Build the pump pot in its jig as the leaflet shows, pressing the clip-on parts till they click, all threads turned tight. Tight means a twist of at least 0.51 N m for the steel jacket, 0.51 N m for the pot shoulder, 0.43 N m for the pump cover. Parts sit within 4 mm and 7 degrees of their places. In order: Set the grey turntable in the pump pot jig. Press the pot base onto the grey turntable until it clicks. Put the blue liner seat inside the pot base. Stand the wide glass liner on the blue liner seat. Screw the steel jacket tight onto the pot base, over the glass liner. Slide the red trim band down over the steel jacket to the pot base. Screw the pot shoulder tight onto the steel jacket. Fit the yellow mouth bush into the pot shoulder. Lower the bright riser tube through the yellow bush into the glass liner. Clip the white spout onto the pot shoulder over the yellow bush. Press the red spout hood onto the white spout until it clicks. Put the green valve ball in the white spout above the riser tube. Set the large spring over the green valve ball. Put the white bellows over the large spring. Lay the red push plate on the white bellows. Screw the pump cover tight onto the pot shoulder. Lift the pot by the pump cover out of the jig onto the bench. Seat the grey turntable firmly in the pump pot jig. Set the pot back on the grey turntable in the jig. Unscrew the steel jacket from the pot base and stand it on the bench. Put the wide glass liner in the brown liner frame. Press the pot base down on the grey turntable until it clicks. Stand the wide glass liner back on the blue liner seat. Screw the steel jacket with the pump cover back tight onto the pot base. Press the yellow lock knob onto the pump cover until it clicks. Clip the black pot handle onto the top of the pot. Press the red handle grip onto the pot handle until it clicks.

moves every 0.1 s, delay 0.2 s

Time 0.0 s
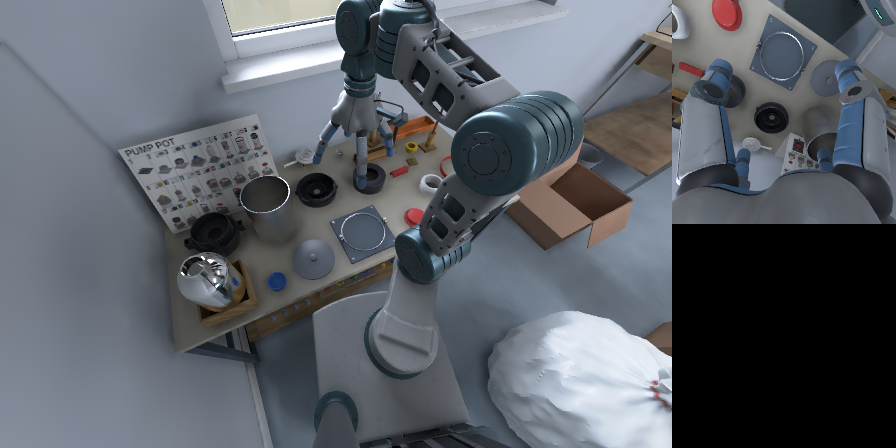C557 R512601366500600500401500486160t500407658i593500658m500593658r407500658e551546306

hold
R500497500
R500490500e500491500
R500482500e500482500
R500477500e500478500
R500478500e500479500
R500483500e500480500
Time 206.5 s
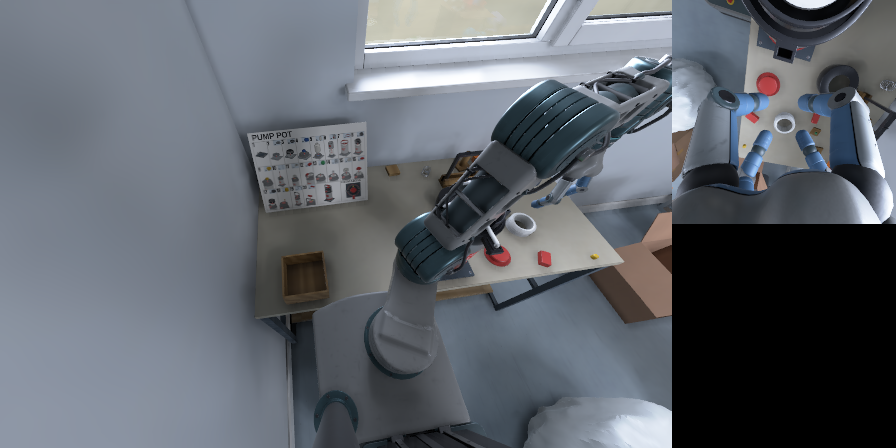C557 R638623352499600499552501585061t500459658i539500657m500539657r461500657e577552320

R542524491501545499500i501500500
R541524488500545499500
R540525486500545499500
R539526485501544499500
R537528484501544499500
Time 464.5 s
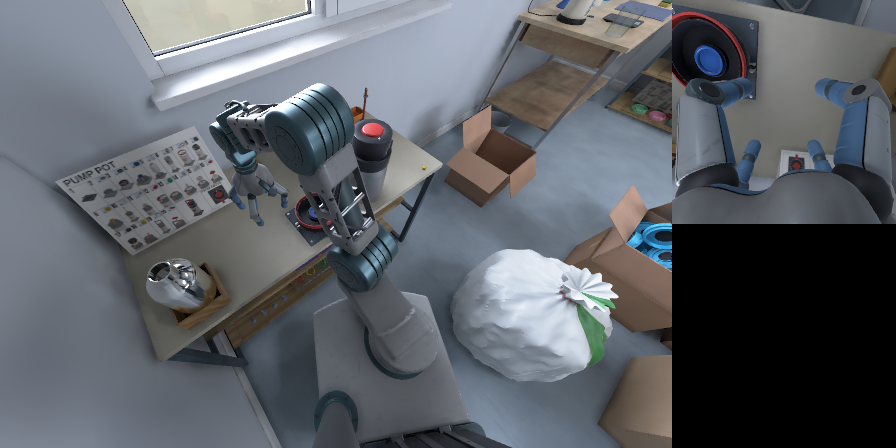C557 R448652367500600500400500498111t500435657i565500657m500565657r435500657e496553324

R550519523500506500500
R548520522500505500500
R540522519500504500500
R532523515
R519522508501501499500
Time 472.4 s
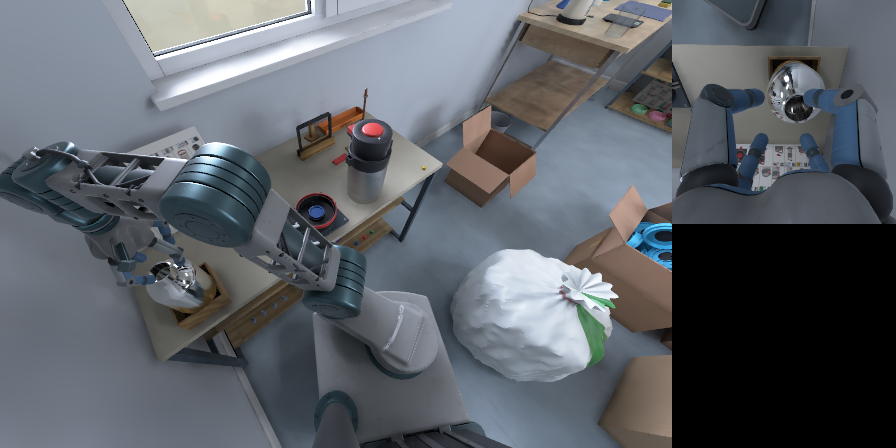C557 R394629306501600500401501510075t500453658i547500657m500547657r453500657e464557293

hold
hold
hold
R500513500
R500524500
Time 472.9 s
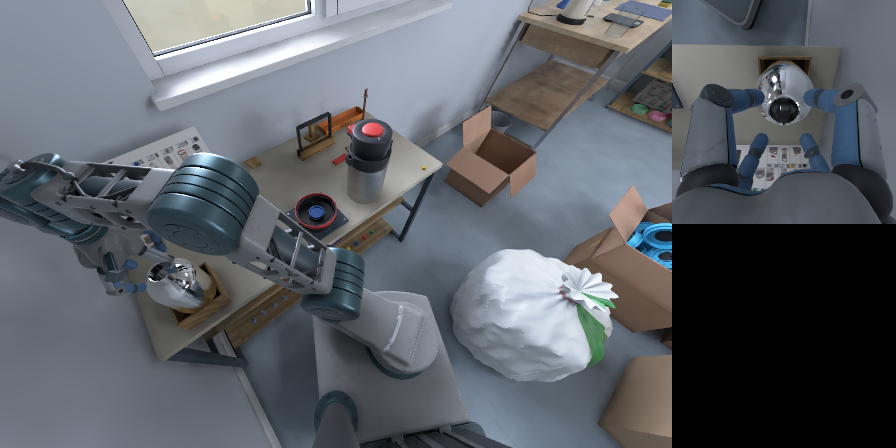C557 R392631304500600500401500510075t500453658i547500657m500547657r453500657e463558293

R501526500
R501521500
R501512500
hold
hold
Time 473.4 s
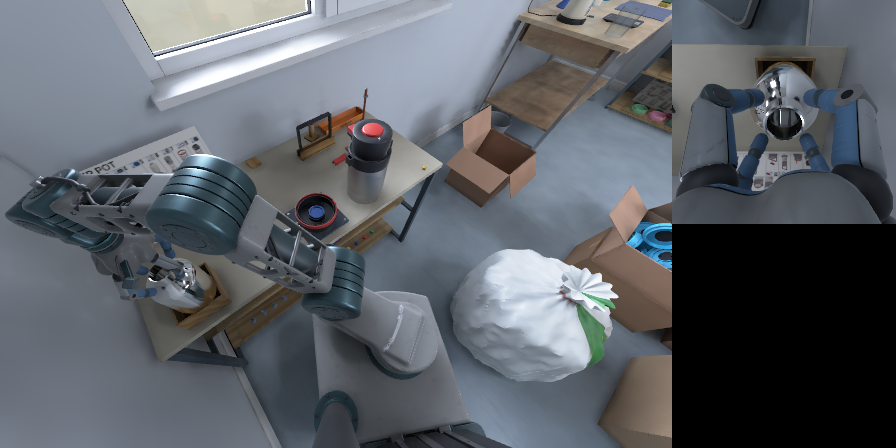C557 R392642304500600500401500510075t500453658i547500657m500547657r453500657e461559294

hold
hold
Rt500506500i494500500m500494500r506500500
Rt500512500i488500500m500488500r512500500
Rt500512500
Rt500512500i488500500m500488500r512500500
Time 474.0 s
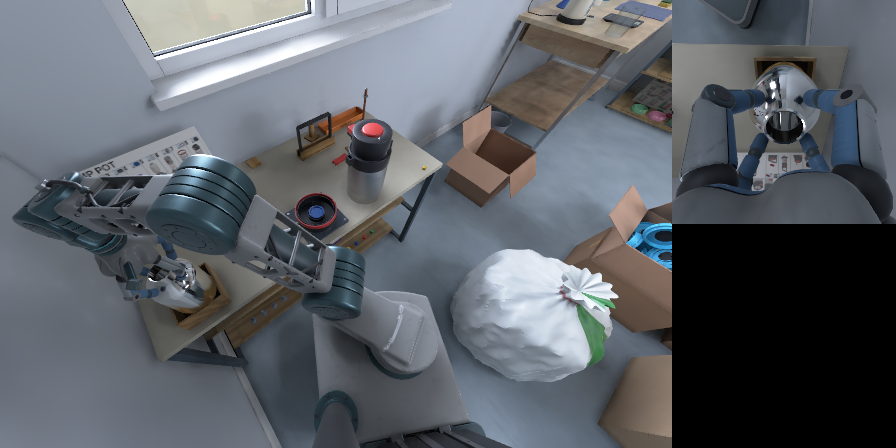C557 R392642304500600500401500510066t500458658i543500657m500543657r457500657e461559294

Rt500506500i490500500m500490500r506500500
Rt500503499i495500499m500495499r505500499
Rt500510496i485500494m500485494r515500494
Rt500517493i475500489m500475489r526500489
R500500500t500518492i472500487m500472487r528500487
hold
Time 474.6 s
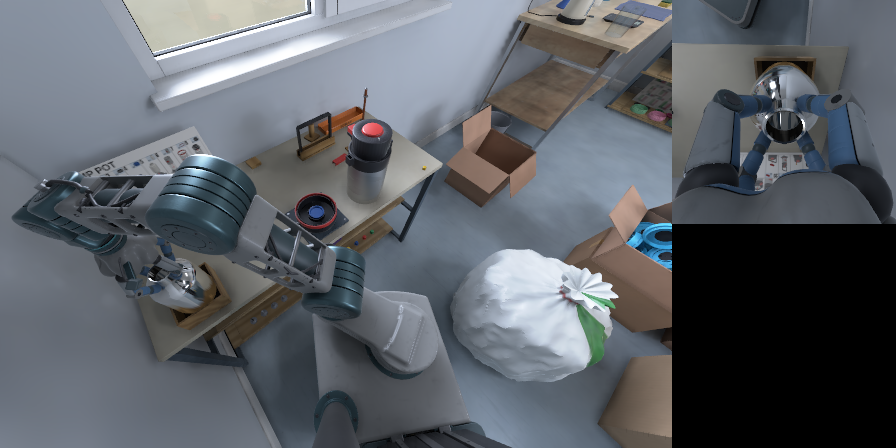C557 R392642304500600500401500510051t500466658i536500658m500536658r464500658e461559294

hold
R500485500
R501470501
R506459505
R513457510500499500500
R524467521500497500500
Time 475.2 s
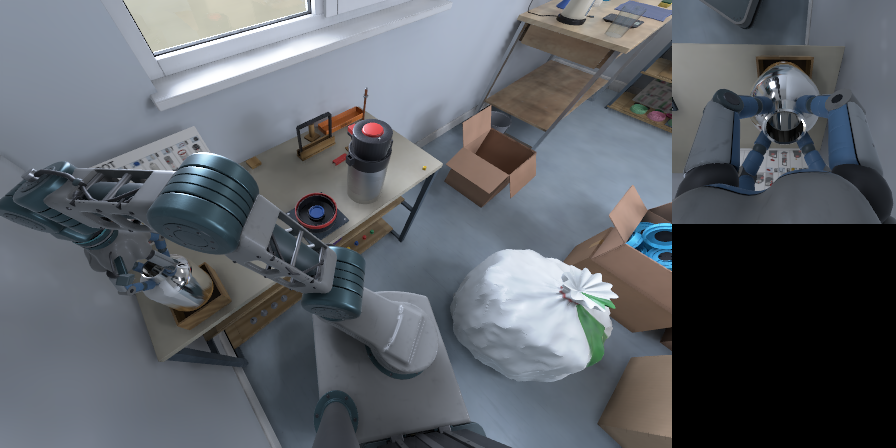C557 R393632305500600500401500510050t500467657i535500657m500535658r465500657e464557294

R535480531500494500500
R541489536500490499500
R541492536500488499500
R541495535500487499500
R541496536500487500500
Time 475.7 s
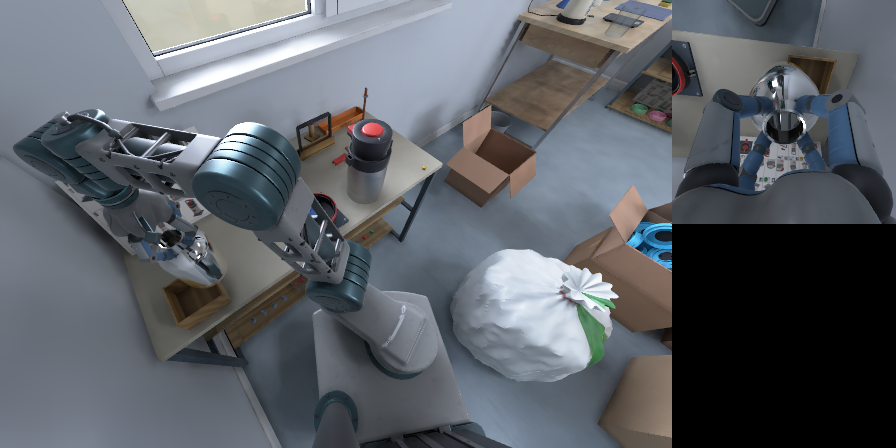C557 R410621321500600500400500496050t500467657i535500657m500535658r465500657e480551300

R541496537500487500500
R541496536500487499500
R541497535500487499500
R541497536500487500500
R541497536500488500500
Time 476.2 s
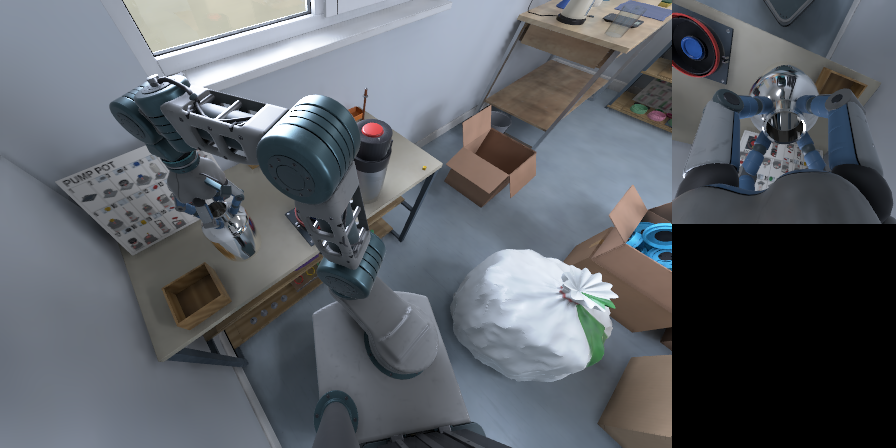C557 R433620340500600500404500471050t500467657i535500657m500535658r465500657e497548307

R541497536500488499500
R541498535500487499500
R541499536501487500500
R541499536501487500500
R541500536500487499500
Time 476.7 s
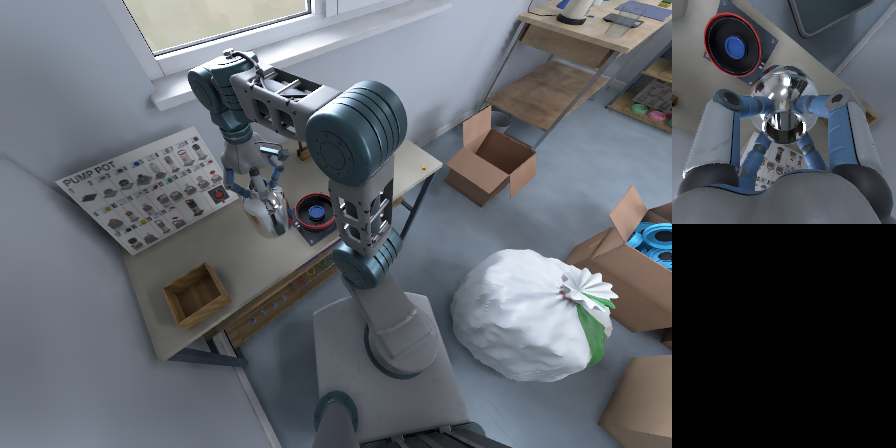C557 R455620359500600499414499449050t500467657i535500657m500535658r465500657e510547313

R540501535500488499500
R540503535501489500500
R537505531501492500500
R531508527500495500500
R520513518
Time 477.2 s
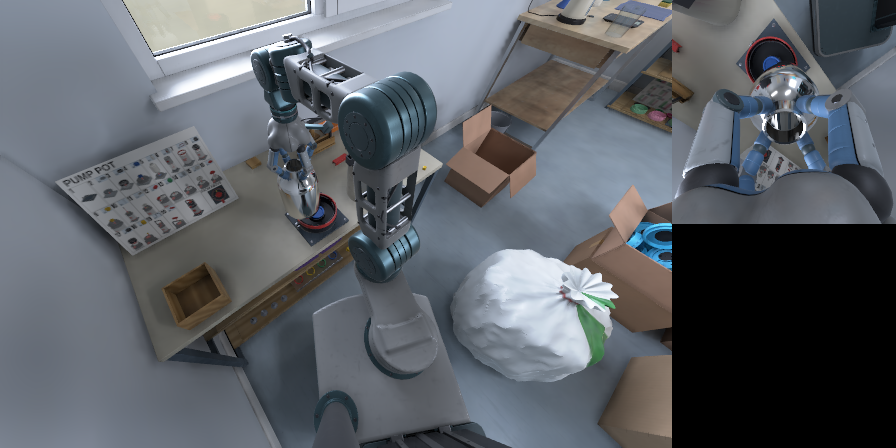C557 R476622378500600500427500432050t500467657i535500657m500535658r465500657e518548320

R511515509
R504509503501500500500t500516494i473501488m500472487r527501488
Ri473501488r527501488
Ri473501488r527501488
Ri473501488r527501488
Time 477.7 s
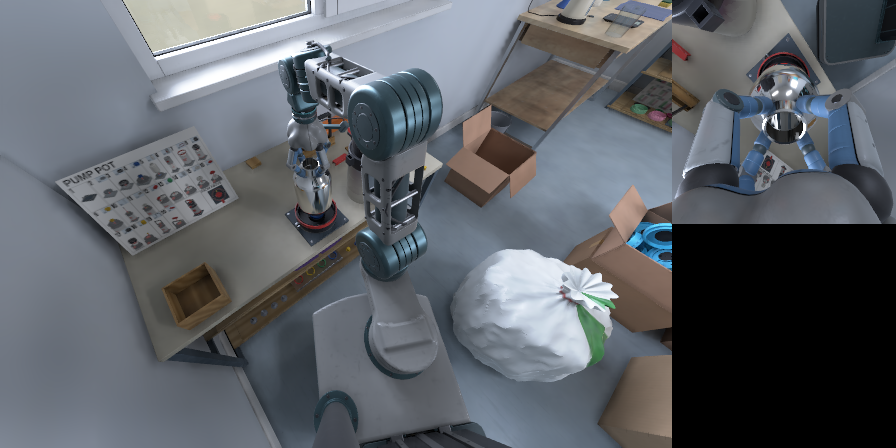C557 R482628383500600500428500431050t500467657i535500657m500535658r465500657e520548324

Ri473501488r527501488
R500500500i473501488r527501488
R501502500i473501488r527501488
R501503500i473502488r527502488
R501503500i473502488r527502488
R500504500i473502488r527502488
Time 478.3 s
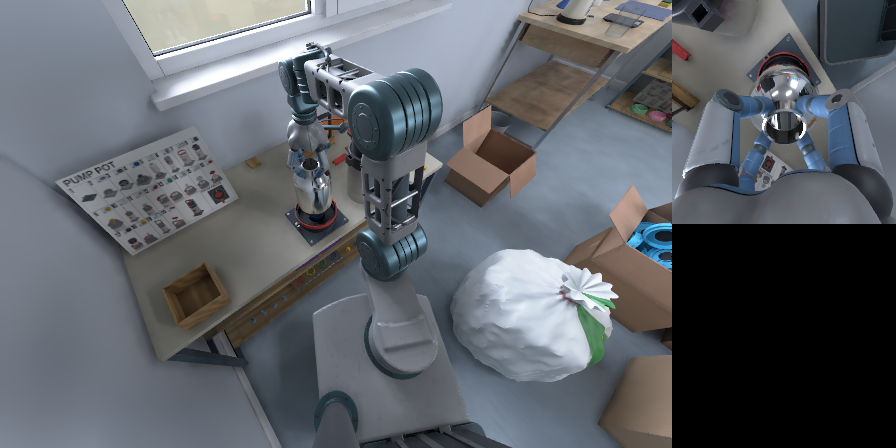C557 R482629383500600500428500431050t500467657i535500657m500535658r465500657e520548324

R500504500i473502488r527502488
R500504500i473502488r527502488
R501503499i473502488r527502488
R501503499i473502488r527502488
R500504500i473502488r527502488
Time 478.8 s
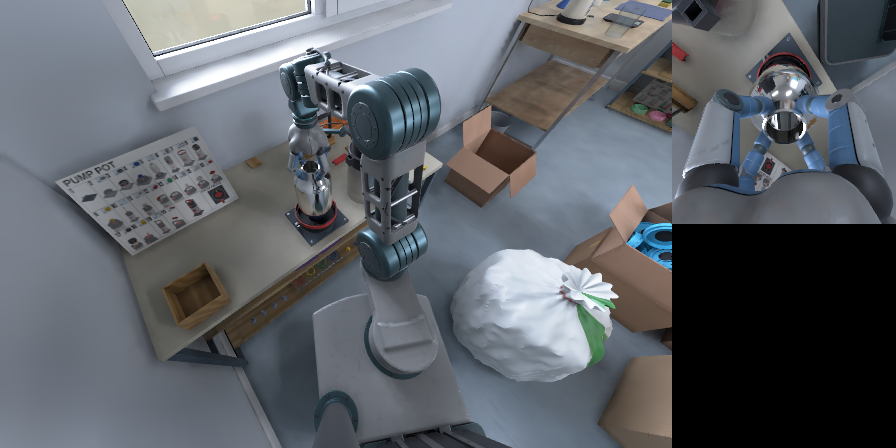C557 R482631383500600500428500431050t500467657i535500657m500535658r465500657e520549324

R500504500i473502488r527502488
R500504500t500515495i473502488r527502488
R500504500i473502488r527502488e495500499
R500503500i473502488r527502488e495500499
R500499500t500516494i473502487r527502488
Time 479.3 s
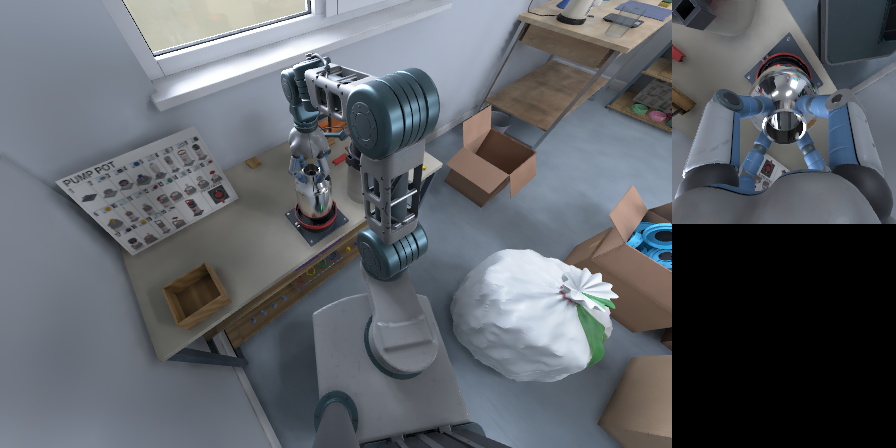C557 R482634384500600500428500431050t500466657i535500657m500535657r465500657e519549325

Ri473502487r527502488
R500499500i473502487r527502488
Ri473502488r527502488
Ri473502488r527502488
Ri473502488r527502488
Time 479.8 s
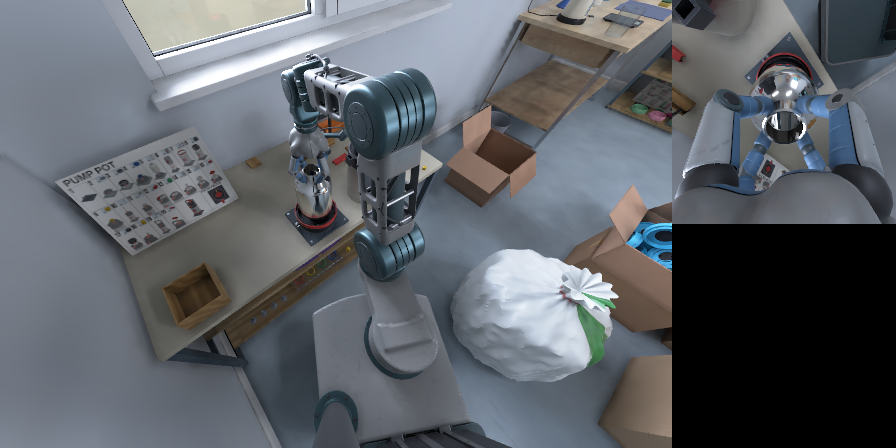C557 R482634384500600500428500431050t500466657i535500657m500535657r465500657e518549324

Ri473502488r527502488
R501499499i473502488r527502488
R501500499i473502488r527502488
R501500499i473502488r527502488
Ri473502488r527502488
Ri473502488r527502488
Ri473502488r527502488
R500499500i473502488r527502488
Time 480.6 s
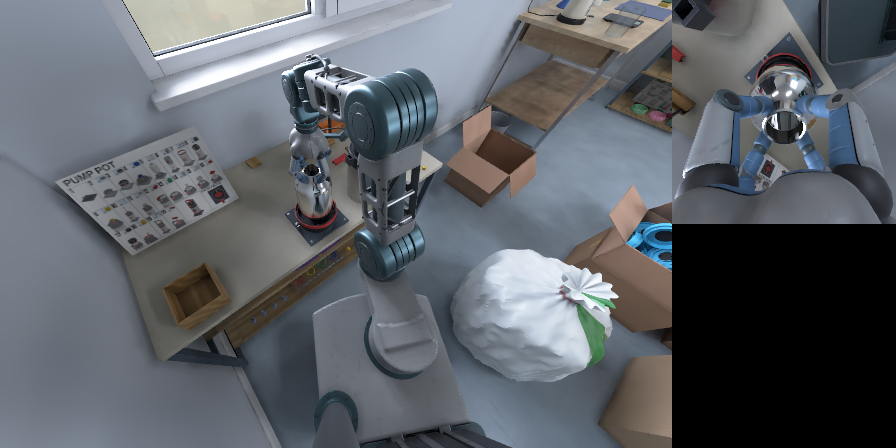C557 R482634383500600500428500431050t500466657i535500657m500535657r465500657e519549324

Ri473502488r527502488
Ri473502488r527502488
Ri473502488r527502488
Ri473502488r527502488
R500500500t500508498i486501495m500485495r514501495
R500501499t500500501i501500500m500501500r501500500
Rt500498500i502500500m500502500r498500500
Rt500496500i504500500m500504500r496500500
Rt500489499i510500500m500510500r490500500
Rt500487500i511500500m500510500r488500500
Rt500492500i507500500m500507500r492500500
Rr497500500
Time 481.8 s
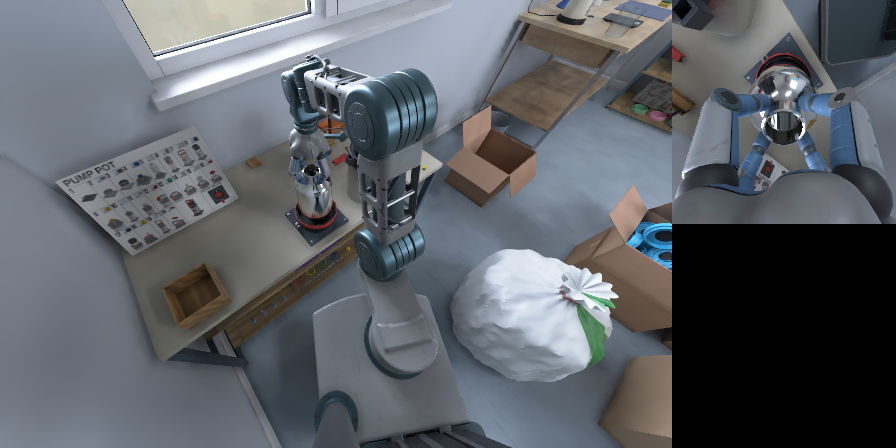C557 R482635383500600500428500431065t500459657i542500657m500542658r458500658e519549324

R500494500
R500483500r501500500
R501477500
R501478500
R500485500
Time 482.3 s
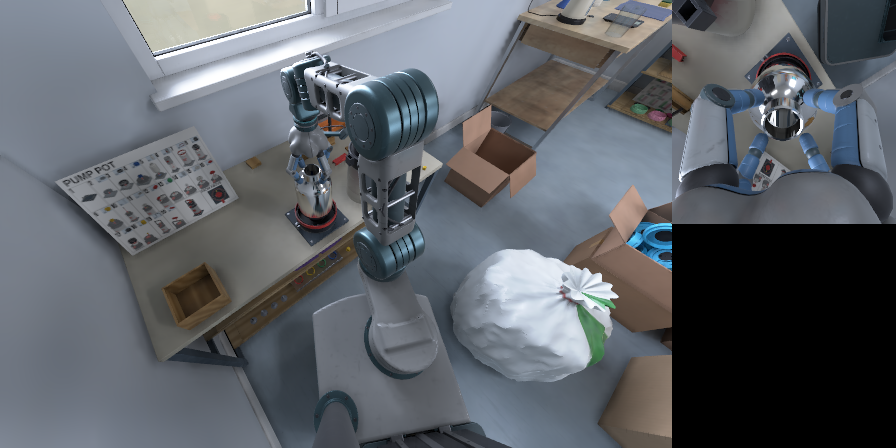C557 R482630383500600500428500431075t500453657i547500657m500547658r453500658e519548323

R500493500
hold
hold
hold
hold
